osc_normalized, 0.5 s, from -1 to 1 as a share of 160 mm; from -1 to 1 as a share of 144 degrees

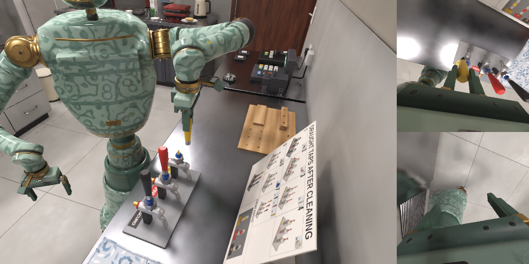R 327 -250 822, 0 0 -100, 0 -100 0, 110. L 427 257 1147, -1 0 -100, 89 -46 -1, 26. Base. Camera 987 142 1561, -76 20 -61, 24 97 2

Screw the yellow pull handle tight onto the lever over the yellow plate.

[0.000, 0.000, 0.000, 0.000, 0.000, 0.000, -1.00, 0.031, -0.163, -0.036, 0.000, 0.000, 0.000, 0.71, 0.000, 0.000, 0.000]
